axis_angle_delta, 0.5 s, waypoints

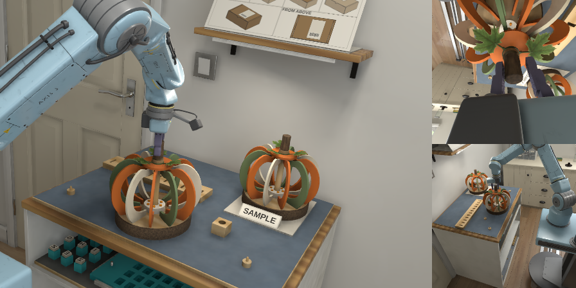R 559 -108 218, 0 0 -100, 89 45 0, 34. Base. Camera -264 -664 610, 85 41 -34, 47 -87 12

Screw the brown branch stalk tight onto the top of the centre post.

position: 0.2 0.0 0.0; rotation: 0.01 0.01 1.00 5.4; gripper: 2.1
base: 0.0 0.0 0.0
